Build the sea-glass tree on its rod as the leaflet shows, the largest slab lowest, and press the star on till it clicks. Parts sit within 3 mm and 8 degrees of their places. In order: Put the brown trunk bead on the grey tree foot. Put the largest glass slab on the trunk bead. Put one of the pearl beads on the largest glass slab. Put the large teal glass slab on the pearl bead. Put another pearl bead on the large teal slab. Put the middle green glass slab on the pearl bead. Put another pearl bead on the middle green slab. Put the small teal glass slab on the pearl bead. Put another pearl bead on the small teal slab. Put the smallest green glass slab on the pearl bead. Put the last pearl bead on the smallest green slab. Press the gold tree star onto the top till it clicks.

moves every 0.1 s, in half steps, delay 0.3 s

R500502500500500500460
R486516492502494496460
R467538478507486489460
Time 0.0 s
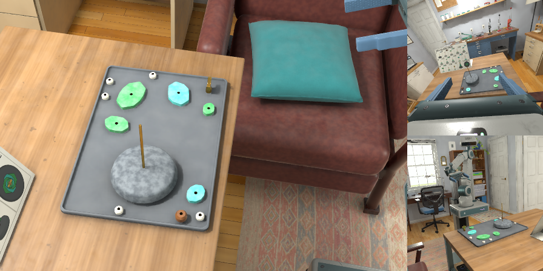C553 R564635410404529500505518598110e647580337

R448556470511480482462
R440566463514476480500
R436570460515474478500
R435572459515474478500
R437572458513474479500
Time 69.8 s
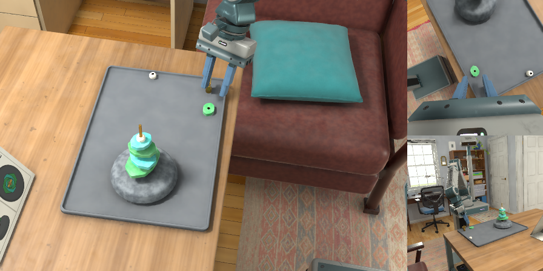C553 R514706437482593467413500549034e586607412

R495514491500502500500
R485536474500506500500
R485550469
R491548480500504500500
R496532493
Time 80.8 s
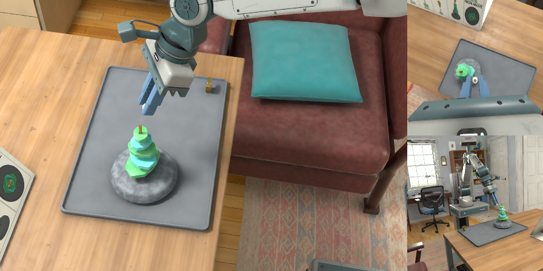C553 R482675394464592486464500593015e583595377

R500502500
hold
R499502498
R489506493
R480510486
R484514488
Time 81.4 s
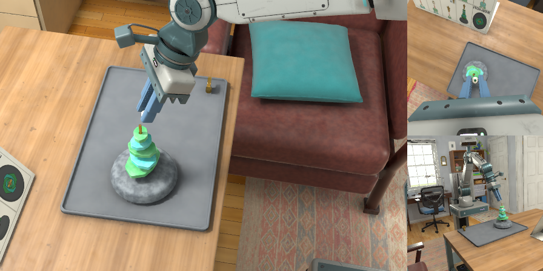C553 R483672390464592486464500593015e584593375

R495514496
R502518499
R500522500
R498528501e497504511
R500530500
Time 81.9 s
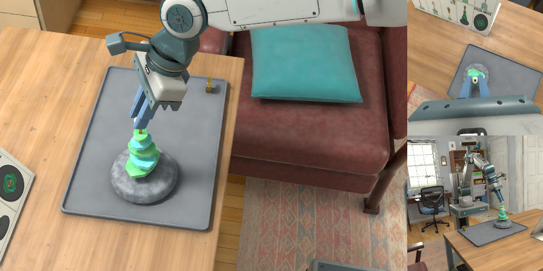C553 R480675388464592486464500593015e581595375

R500522500
hold
R500502500
hold
R500502500500500500510
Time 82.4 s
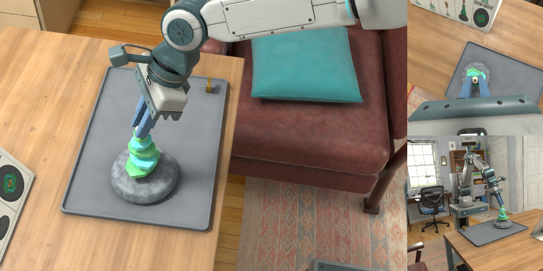C553 R480680388464592486464500593015e580596376

hold
hold
hold
R502498503
R513486515500494500500
R525476532500486500500
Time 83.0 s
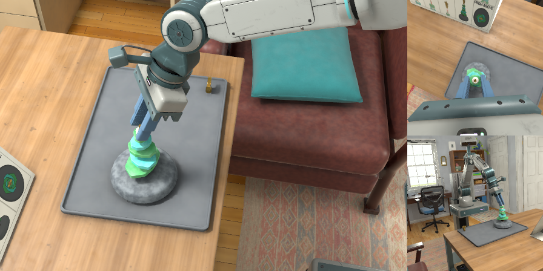C553 R480680388464592486464500593025e580596376

R534490552500476500500
R536516567500468500500
R535530574500464500500
R535532574499462498500
R537530573499462498500
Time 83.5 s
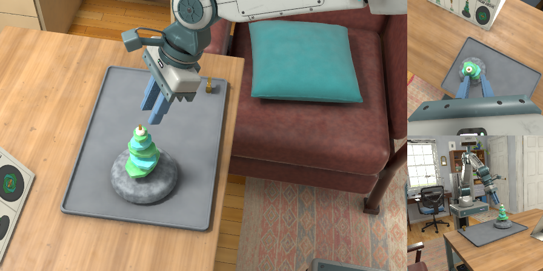C553 R486678398466592481449499586025e584595383

R537532573500464500500
R537532573500464500500
R537532573500462500500
R535532574500462500500
R536530576500464500497
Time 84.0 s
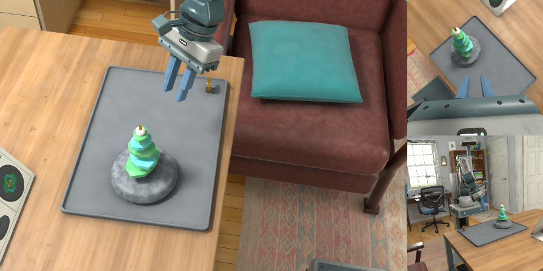C553 R496686418475592471423500564025e583601398

R538530575500464500500
R537532573499464498500
R537532573501464497500
R536530572502464499500
R531524558500470500500
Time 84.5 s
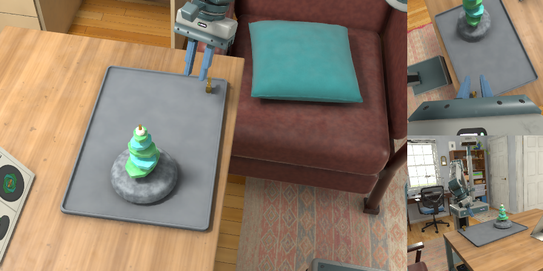C553 R505694438487592463406500534022e581612413

R523520544500478500500
R511512524500488500500
hold
hold
hold
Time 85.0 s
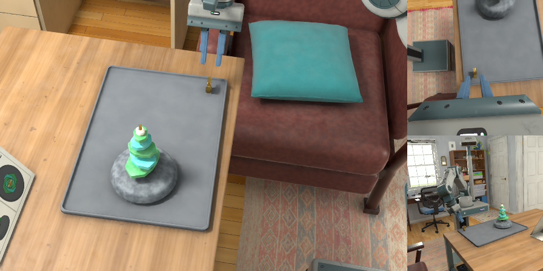C553 R512699452496592461401500511022e580622421

R500502500
hold
R500512491
R495530475
R495542471
R497542479
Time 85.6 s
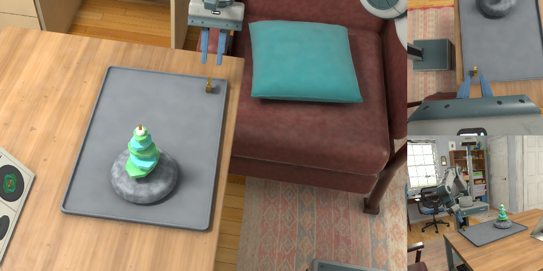C553 R512700451496592462401500511022e580622421

R500538491
R501536497
R500528500
hold
R500504500
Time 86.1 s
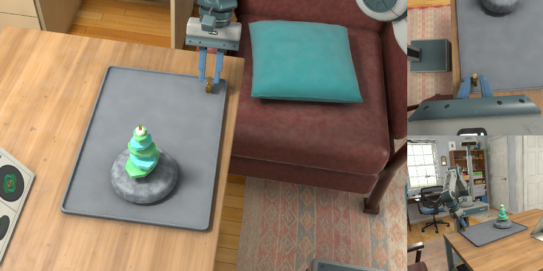C553 R511710447496592461401500511022e578623421

hold
hold
R500502500500500500478
hold
hold
hold
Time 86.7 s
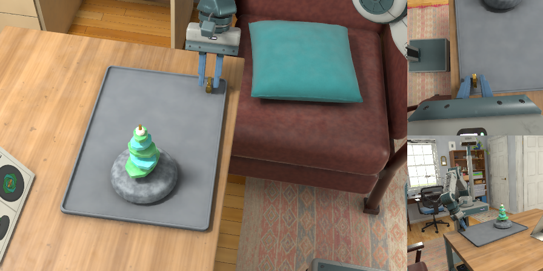C553 R511711447496592462401500511020e578624421

R496486493
R491456480500502500500
R475434457501508502500
R463434431500512500500
R456440419500512500500e502458455
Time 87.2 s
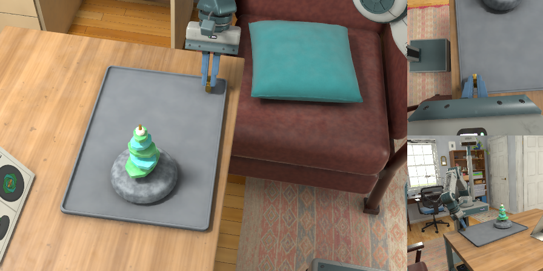C553 R510705444495592462401500512008e579621419

R454444416500514500500
R454442416500514500500
R454442416500514500500
R454442416498514501500
R454442416498514501500
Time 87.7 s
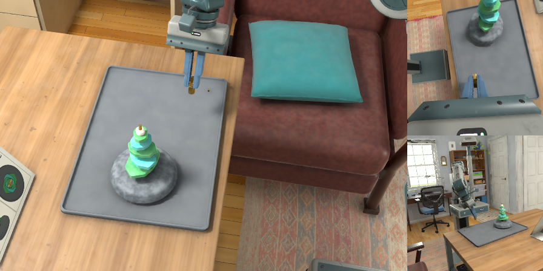C553 R500690425491592463403500523008e578611407

R454442416500514500500
R453444414500514500500
R458448422500512500500
R467458438500510500500
R478474462498508501500
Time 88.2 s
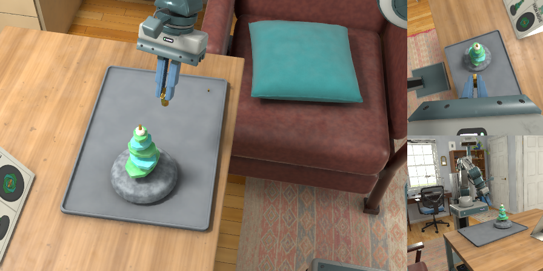C553 R487675402487592464407500536008e577605394

R493490483
hold
R500502500
hold
R494504490
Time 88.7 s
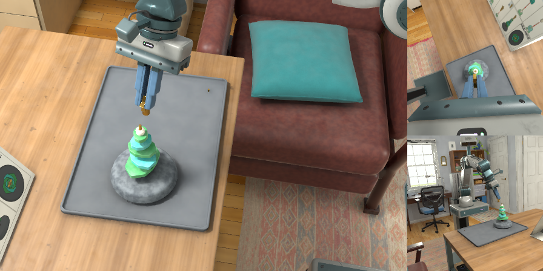C553 R483668393484592465409500541008e575604389

R487506473
R484510468
R491514480
R498518497
R501520502
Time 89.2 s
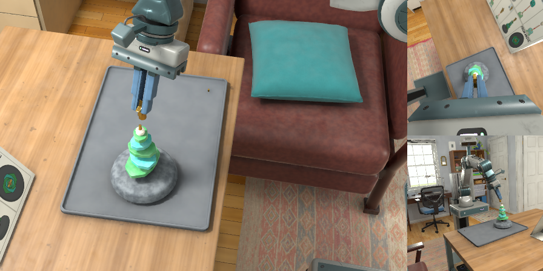C553 R480669388484592465409500541008e574605387

R500520500
R500518500
R500514500
R500516500
R500520500502500499500
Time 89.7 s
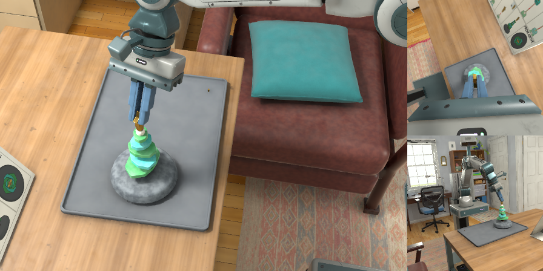C553 R480673388484592465409500541008e573605388

R500524500
hold
hold
hold
hold
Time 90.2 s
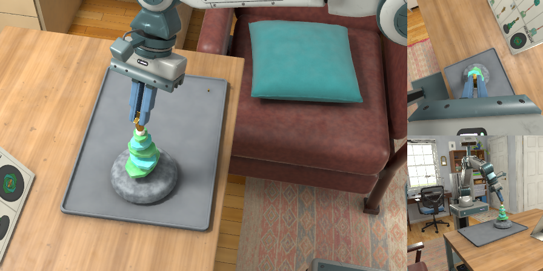C553 R480673388483592465409499541008e573605387

R498510501
R498500501
R500498500
R500498500
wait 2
R500500500
R500500500500500500518
hold
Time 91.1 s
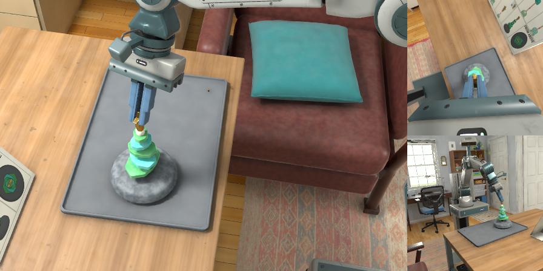C553 R480673388484592465409500541008e573605387

R500502500
hold
R501498502
R505470509
R515444514
R547444515
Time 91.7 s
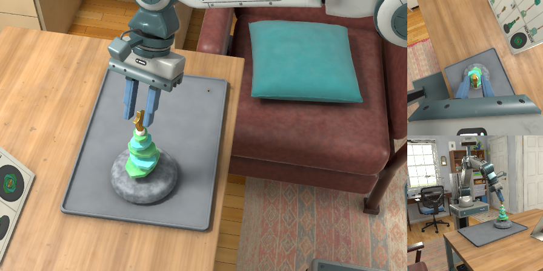C553 R480672388485592465409500541026e573605387

R580460512
R599472508
R598480506
R581488505
R562492504
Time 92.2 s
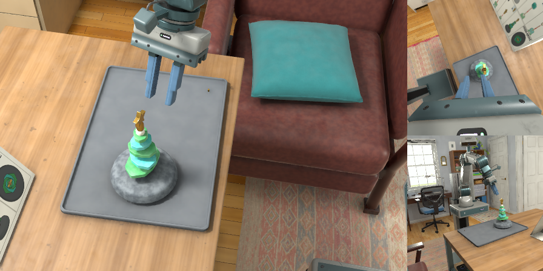C553 R498660391484592465409500541026e587594386

R533496502
hold
hold
R500504500
hold
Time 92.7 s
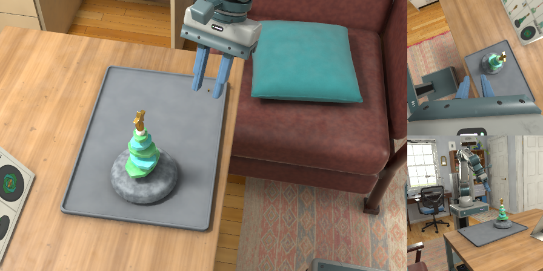C553 R508658392484592465409500541026e598587383

hold
hold
hold
hold
hold
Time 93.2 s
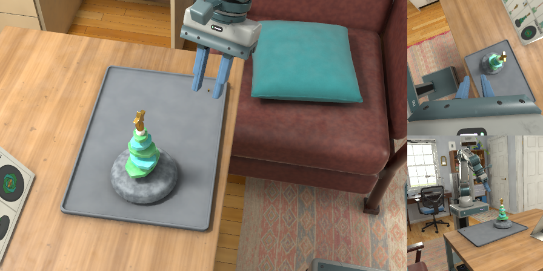C553 R508658392485592465409500541026e598587383

hold
hold
hold
hold
hold
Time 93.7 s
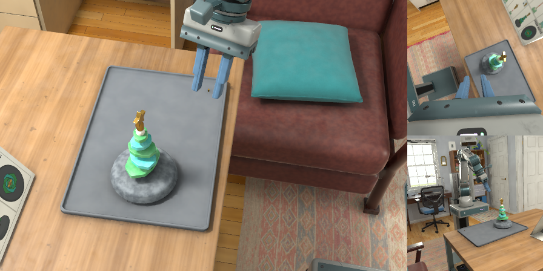C553 R508658392485592465409500541026e598587383

done
